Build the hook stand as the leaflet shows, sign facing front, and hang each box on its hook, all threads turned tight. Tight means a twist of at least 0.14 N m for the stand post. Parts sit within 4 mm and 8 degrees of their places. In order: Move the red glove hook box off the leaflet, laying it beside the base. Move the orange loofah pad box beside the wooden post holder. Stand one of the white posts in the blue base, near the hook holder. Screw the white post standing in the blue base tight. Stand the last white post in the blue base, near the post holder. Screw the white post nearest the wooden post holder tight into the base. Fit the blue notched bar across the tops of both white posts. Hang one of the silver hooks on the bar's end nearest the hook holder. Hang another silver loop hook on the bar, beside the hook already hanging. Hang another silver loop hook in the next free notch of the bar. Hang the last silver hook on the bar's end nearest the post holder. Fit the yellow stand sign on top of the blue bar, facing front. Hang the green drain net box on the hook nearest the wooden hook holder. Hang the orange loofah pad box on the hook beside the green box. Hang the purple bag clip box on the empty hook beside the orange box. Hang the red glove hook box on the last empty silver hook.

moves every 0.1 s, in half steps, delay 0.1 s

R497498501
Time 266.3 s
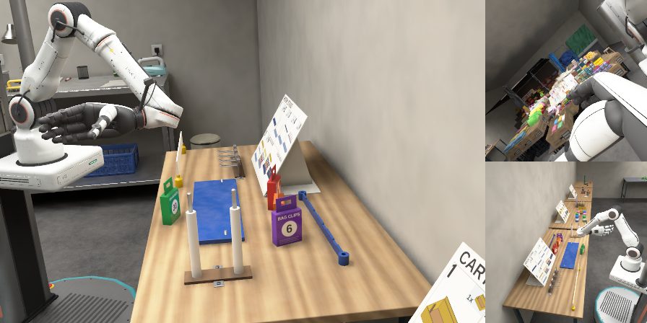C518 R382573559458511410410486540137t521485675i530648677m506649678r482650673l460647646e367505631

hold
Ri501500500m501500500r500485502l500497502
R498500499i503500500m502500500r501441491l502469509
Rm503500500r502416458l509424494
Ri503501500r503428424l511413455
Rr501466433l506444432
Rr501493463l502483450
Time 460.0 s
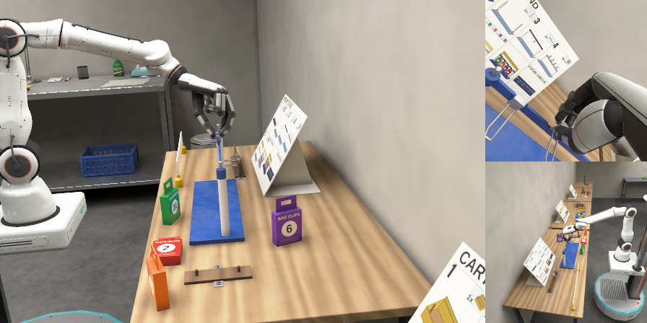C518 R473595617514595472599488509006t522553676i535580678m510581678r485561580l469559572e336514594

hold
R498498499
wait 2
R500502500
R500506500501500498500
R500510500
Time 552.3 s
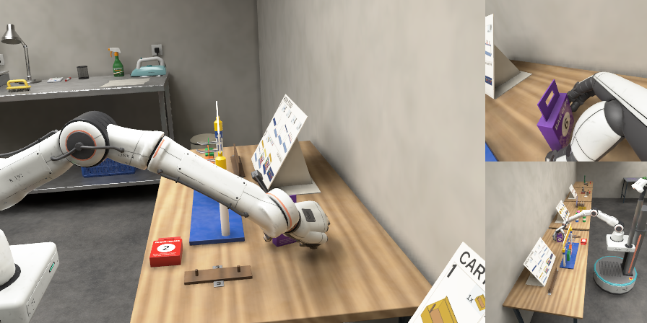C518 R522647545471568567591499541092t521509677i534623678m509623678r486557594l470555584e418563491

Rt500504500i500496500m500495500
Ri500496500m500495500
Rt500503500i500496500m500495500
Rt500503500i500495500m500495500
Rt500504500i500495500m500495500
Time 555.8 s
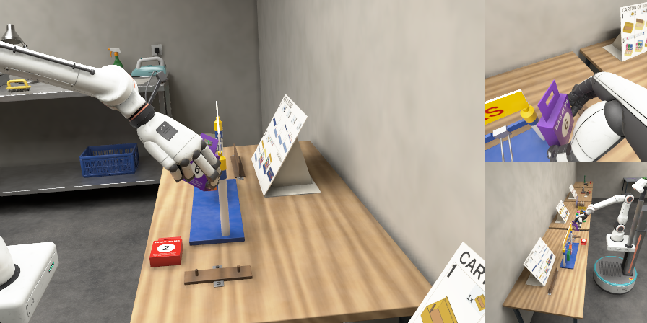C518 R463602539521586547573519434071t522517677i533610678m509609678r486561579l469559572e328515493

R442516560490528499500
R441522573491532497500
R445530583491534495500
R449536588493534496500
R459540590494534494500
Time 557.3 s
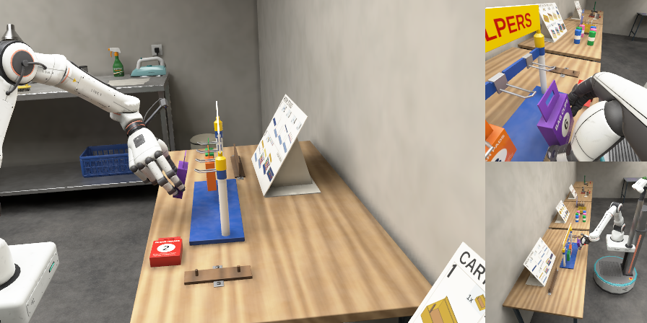C518 R442627590550587503509499400071t522517677i533610678m509609678r486561579l469559572e361527538

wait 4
R501498498
hold
hold
hold
R511500493501500503500
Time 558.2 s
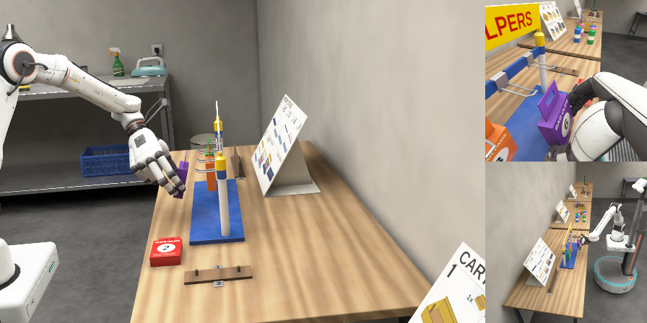C518 R443627590550587503508499400071t522517677i533610678m509609678r486561579l469559572e361527539

R525504489500500506500
R530504491
R528502497
R523500499
R522504499
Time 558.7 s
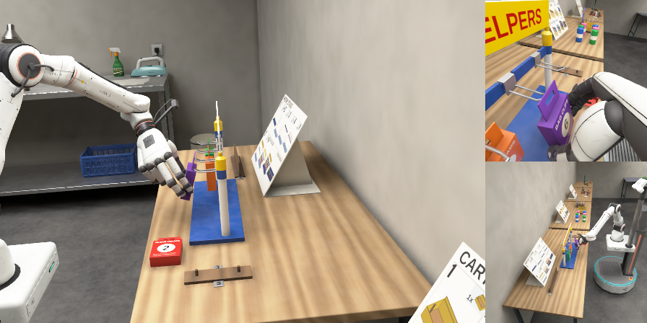C518 R449628589547588503508499400071t522517677i533610678m509609678r486561579l469559572e364529539

R521504501
R521504501
R522502499
R523500499
R522500499
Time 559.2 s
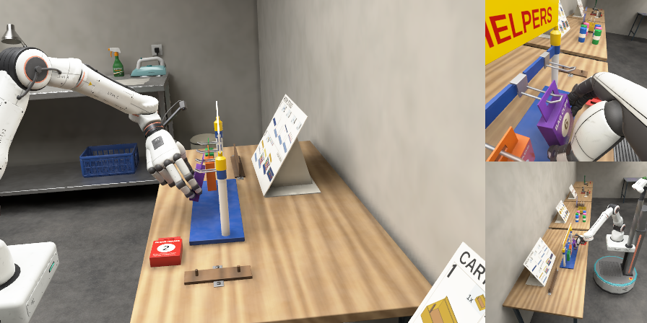C518 R456630590547588503508499400071t522517677i533610678m509609678r486561579l469559572e368532542

R517500499
R511500499
R505502497
R501502498
hold
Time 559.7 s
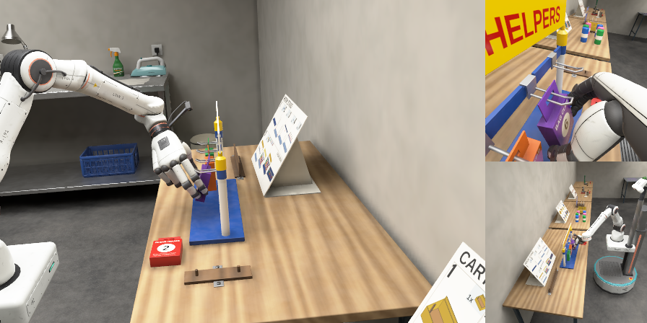C518 R459630590547588503508499400071t522517677i533610678m509609678r486561579l469559572e370533542

hold
R499498497
Rt500508500i500497500
Rt500503500i500499500m500498500
Rt500499500i500501500m500501500
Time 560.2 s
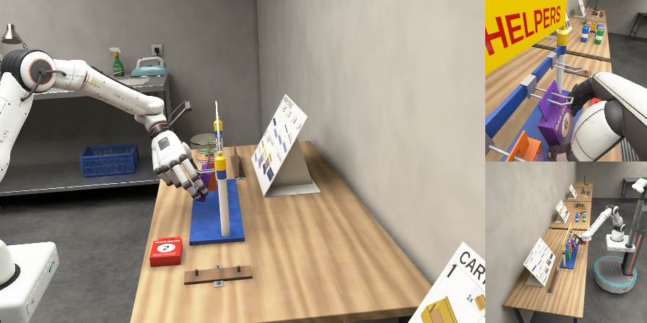C518 R459630590547588503508499400072t522517677i534610678m509609678r486561579l469559572e370533542

Rt500499500i500501500m500502500
Rt500498500i500502500m500502500
Rt500498500i500502500m500502500
Rt500495500i500507500m500507500r500499502l500499502
Rt500496500i500507500m500507500
Rt500499500r500497508l501497507
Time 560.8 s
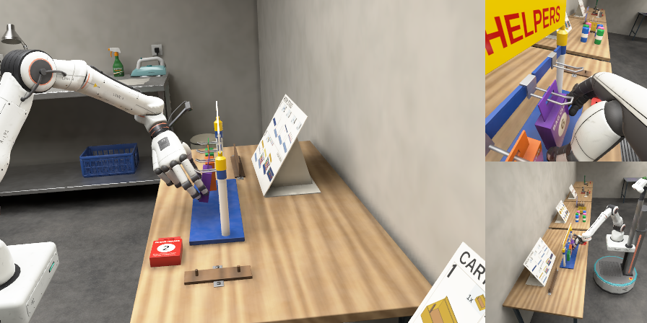C518 R459630590547588503508499400082t522512677i534615678m509615678r486561580l469559573e370533542

Rt500502500r500498505l501498504
R494494498r500498509l501498508
R476478496r500499507
R456460493r500499506l501499506
R455462483497494503500
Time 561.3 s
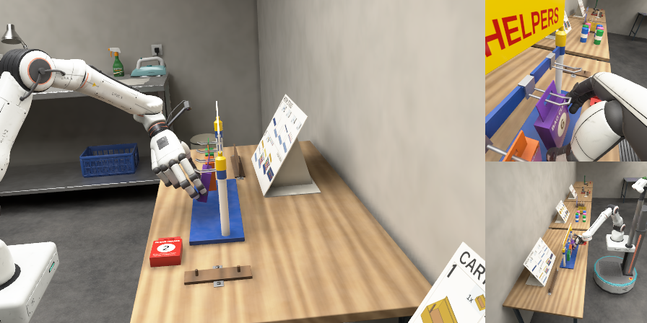C518 R456628590547588503508499400084t522513677i534619678m509619678r486557592l469556582e366530540

R463478471492488506500r500500501
R476492458488482511500r500500501
R481498451482476515500
R485502451482472517500
R486502455482472515500
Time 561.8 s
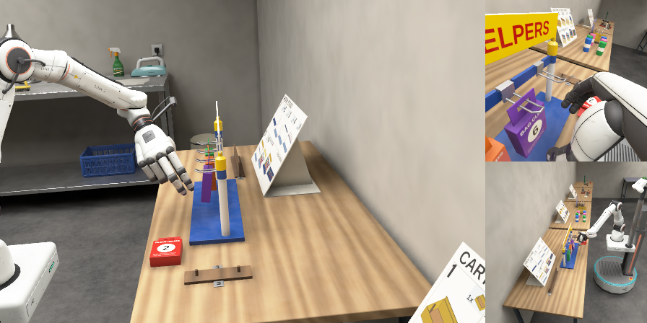C518 R448624582540591502522492403084t522513677i534619678m509619678r486557594l470555584e361524532

R486502459480472514500
R488502462480472514500
R489500465480472514500
R490500467482474515500
R490500467482474515500
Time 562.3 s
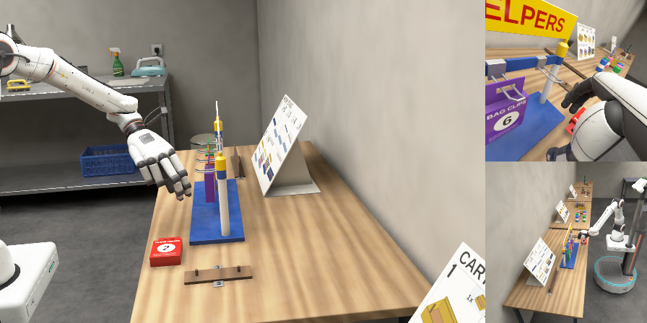C518 R444625570526596494552481417084t522513677i534619678m509619678r486557594l470555584e356519522

R490500467482472515500
R490500467480472514500
R491500470483472513500
R494500468483472513500
R494500468482472515500
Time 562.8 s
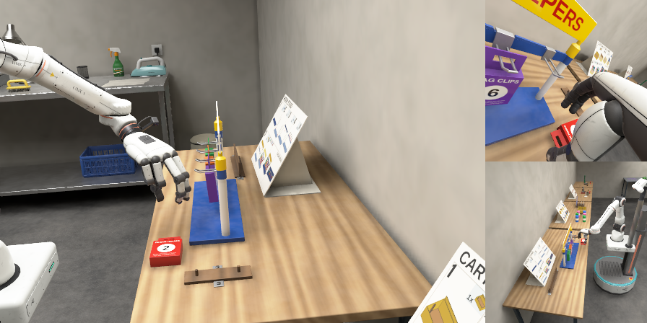C518 R441626561515597483575477438084t522513677i534619678m509619678r486557594l470555584e352517515

R498502470482472515500
R500504470482472515500
R500506468483472513500
R500508468483472513500
R502508469482472515500
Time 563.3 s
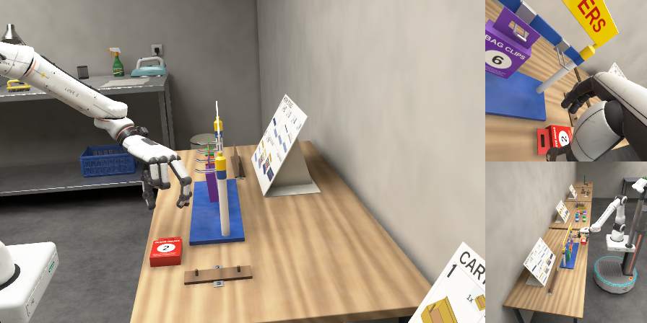C518 R441627553508595471590480462084t522513677i534619678m509619678r486557594l470555584e350516511

R501508471482472515500
R502510469483472513500
R501512466483472513500
R501512466483472513500
R500512468483472513500
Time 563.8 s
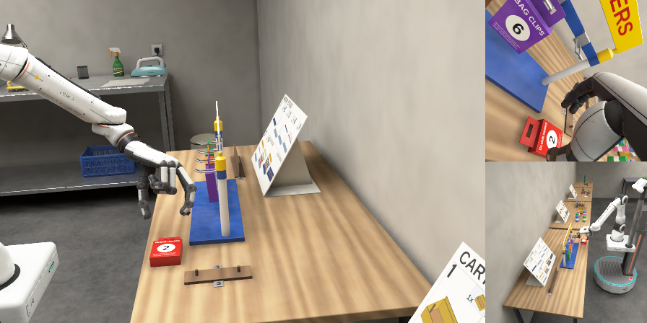C518 R441630543505589455599491493084t522513677i534619678m509619678r486557594l470555584e347515506

R501512473486478510500
R501512479491486508500
R499514483496492505500
R501516485
R499510489
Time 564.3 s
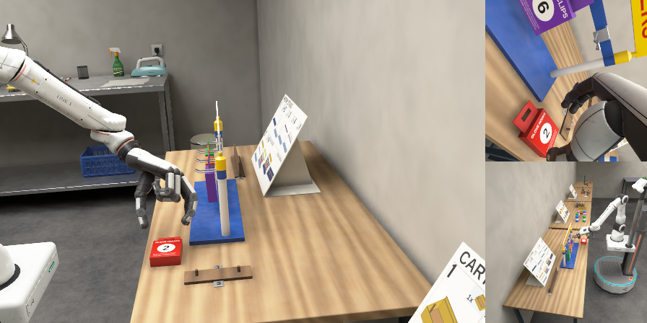C518 R442634537505585448600500509084t522513677i534619678m509619678r486557594l470555584e347515505

hold
hold
hold
hold
R502524488t500497500i500504500m500504500
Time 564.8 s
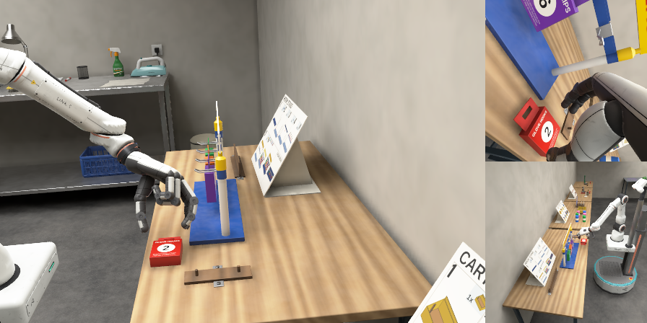C518 R442634536505585448600499509084t522513677i534619678m509619678r486557594l470555584e347515504

R505548474501502503500t500495500i500505500m500506500
R503558467
R502552469
R501542473
R500528481
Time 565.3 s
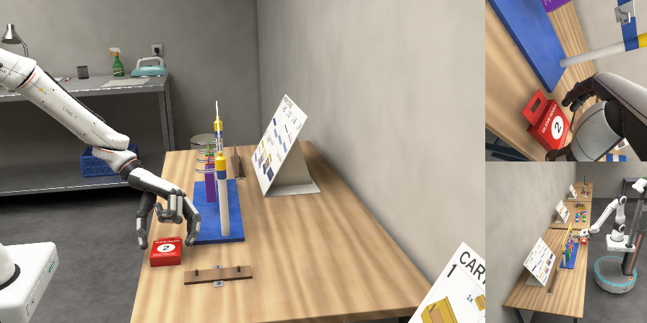C518 R443647530503585448600501508094t522509677i534624678m509624678r486557594l470555584e353516509

R498514489
hold
hold
hold
Rt500503500i500496500m500495500
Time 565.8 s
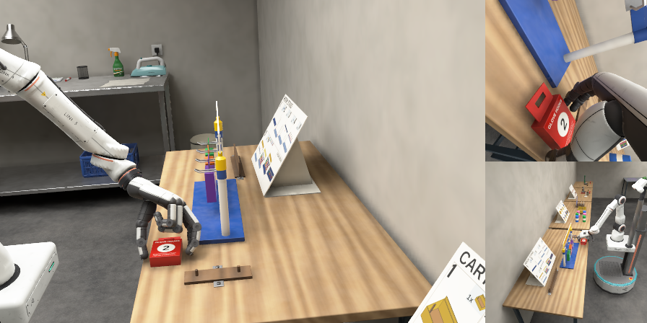C518 R443649528504586448600500508094t522509677i533624678m509624678r486557594l470555584e353516509

hold
Rt500503500m500495500
Rt500503500i500496500m500495500
R499500497i500496500m500495500
Rt500503500i500496500m500495500
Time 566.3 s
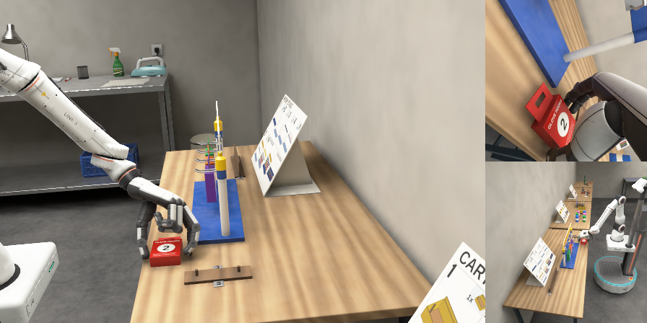C518 R443649528504585448600500508085t522513677i533621678m509617678r486557594l470555584e353516509

Rt500503500i501495500m500495500
Rm500495500
Rt499503500i501495500m500495500
Rt499503500i500495500m500494500
Rt500499500i500495500m500499500
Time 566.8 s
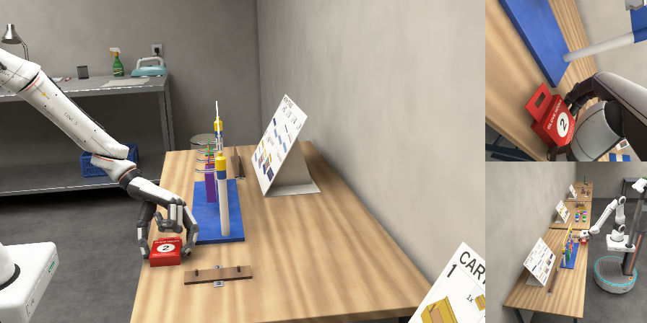C518 R443649528504585448600500508078t522515677i534617678m509611678r486557594l470555584e353516509

Ri500495500
Ri500495500
Ri500495500
Ri500495500
Ri501495500
Ri501495500
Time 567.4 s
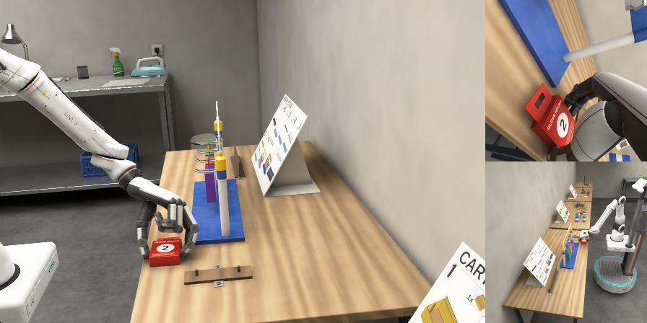C518 R443649528504585448600500508075t522514677i533611678m509610678r486557594l470555584e353516509

Ri501495500
Ri500495500
Rt500503499i500499499m500498499
Rt500507499i500497499m500496499r500500497l500501498
Rt500511499i500496499m500494498r500500496l501500496
Ri500495500m500495499r500500496l501501496
Rt500511500i500493500m500493499r500500496l501501496
Rr500500496l501501496
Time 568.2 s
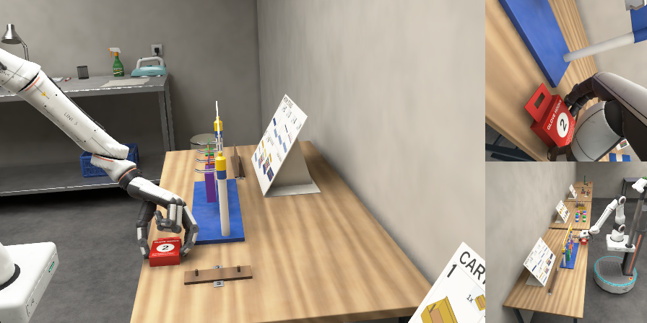C518 R443649528504585448600500508072t521516676i533609678m509609677r486557590l470556581e353516509

Ri500493499r500500496
Rr499501496l500501497
Rr499501496l500501497
hold
Rr500501496l500501497
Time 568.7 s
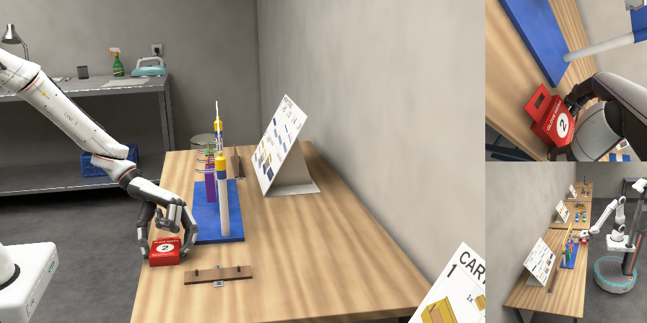C518 R443649528504585448600500508071t521516677i533608678m509608678r486558583l470558575e353516509

hold
hold
Rr499502499l500501499
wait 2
R500480500503502499500t501511499r500502499
R499462504503506497500
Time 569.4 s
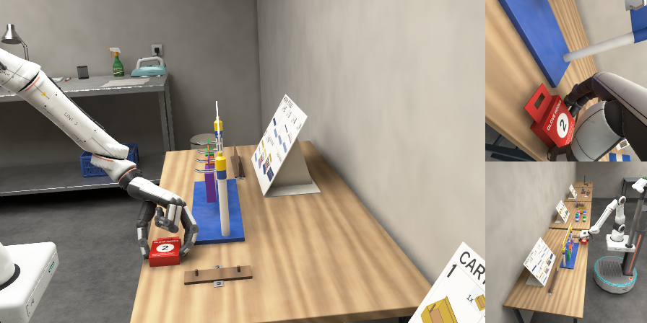C518 R443648528504586449600500507071t521516677i534608678m509608678r485560580l469560572e352516508

R498460512510514491500
R498472518517520487500
R497480520520524484500
R497482520520526484500
R498482518518526483500
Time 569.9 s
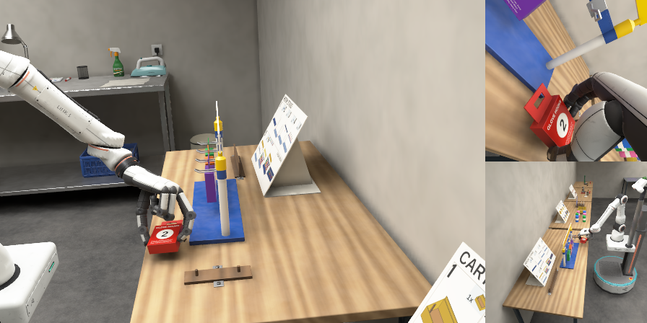C518 R442641534507592461598487488071t522516677i534608678m509608678r486561579l469560572e348515505

R496484518518524483500
R496486518520524484500
R497486516520524484500
R497486516520526484500
R494486517520526484500
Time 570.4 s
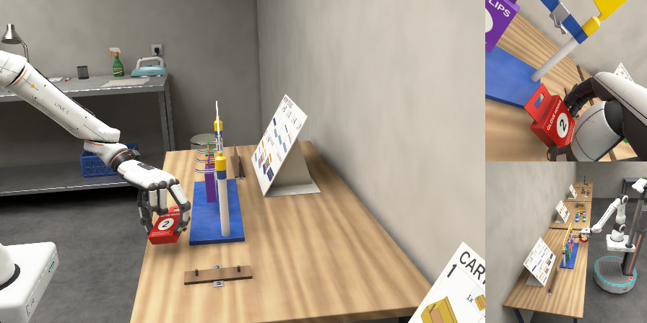C518 R442637540515596477589476461071t522516677i534608678m509608678r486561579l469560572e347515505

R495488515520524484500
R497488516520524484500
R497488516520524484500
R496488518520526484500
R496490518520526484500
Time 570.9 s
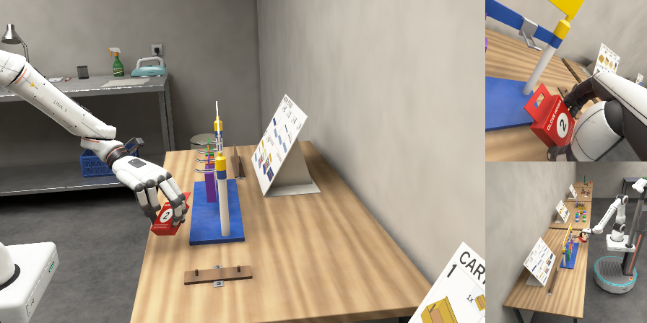C518 R442634544526596489575473440071t522516677i534608678m509608678r486561579l469560572e347515506

R496490518520526484500
R496490518522524484500
R498490518522524484500
R497490520520526484500
R497490520520526486500
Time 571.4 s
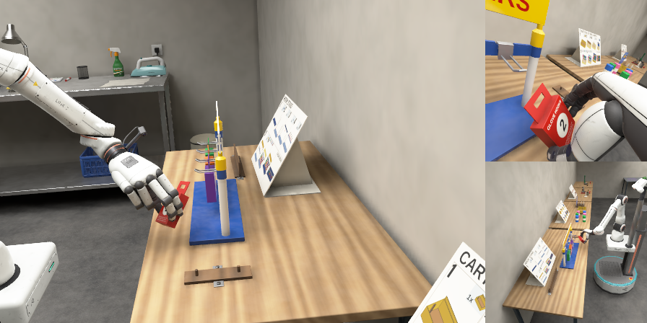C518 R441631551541591500551477417071t522516677i534608678m509608678r486561579l469560572e349516511

R499490521522524486500
R499492523522524484500
R500492525520526484500
R502492526520526484500
R504492527520522486500
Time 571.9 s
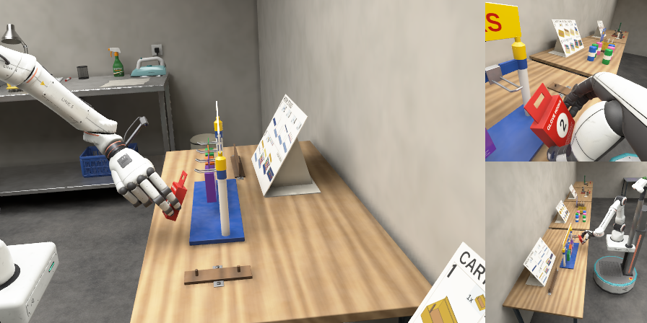C518 R442629558556583506526489404071t522516677i534608678m509608678r486561579l469560572e351517517

R502494524519520487500
R502494520514516490500
R504496514509510492500
R503496510506506496500
R502496507505506497500
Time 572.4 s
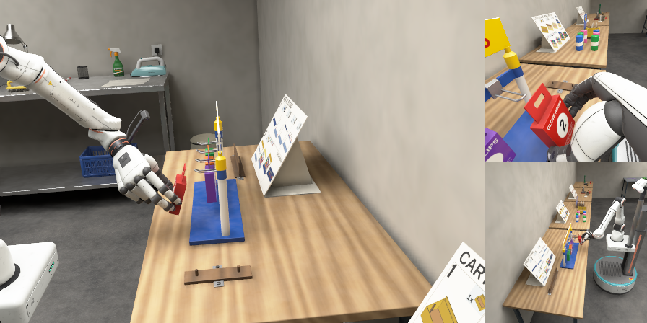C518 R443627564564577506512498401071t522516677i534608678m509608678r486561579l469560572e353519521

R502496507505506497500
R502496507505504497500
R501498504503502497500
hold
hold
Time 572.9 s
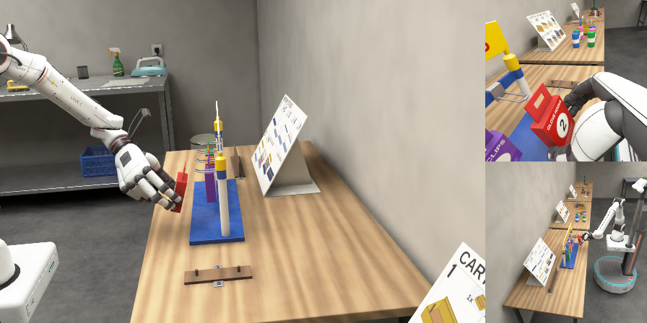C518 R444627566566575506508501400071t522516677i534608678m509608678r486561579l469560572e354519523

hold
hold
R513498494497502501500
R524498491496502501500
R529500495
R528500499
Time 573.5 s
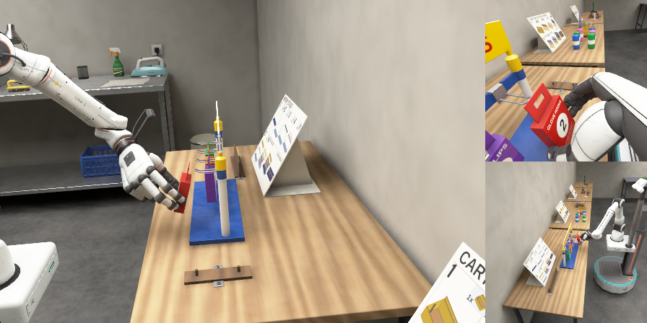C518 R448627565565576504508499400071t522516677i534607678m509608678r486561579l469560572e356520524

R525502500
R523506499
R521504501
R522504499
R522502499
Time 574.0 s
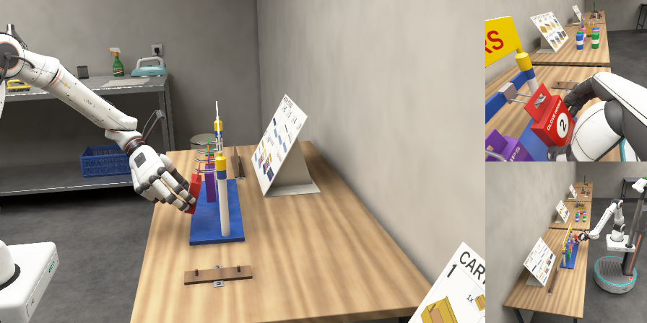C518 R455629565565576504508499400071t522516677i534607678m509608678r486561579l469560572e360522527

R522500499
R519500500
R517502499
R513502500
R507502498
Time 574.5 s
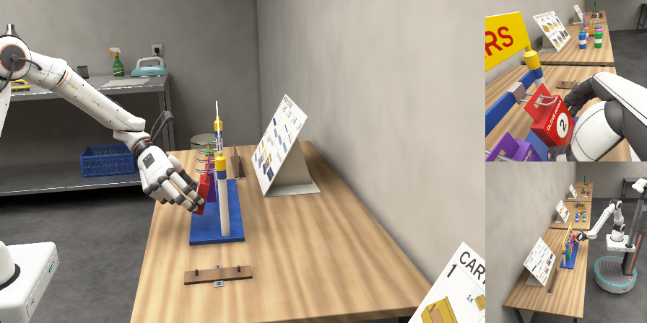C518 R460629566565576504508499400071t522516677i534607678m509608678r486561579l469560572e362523528

hold
hold
hold
hold
R496496499500502500500
R494494498499502502500
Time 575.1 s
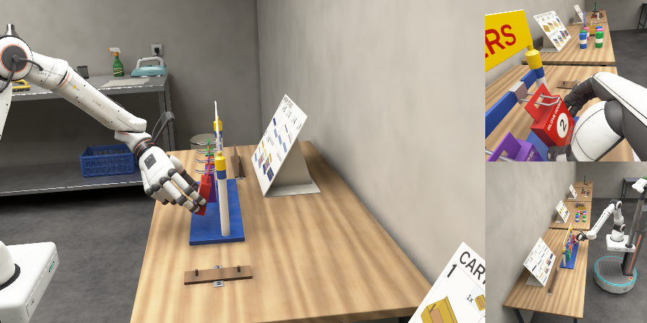C518 R460630566565575504508499400071t522516677i534607678m509608678r486561579l469560572e363523529

R496496499
R498500499
hold
hold
hold
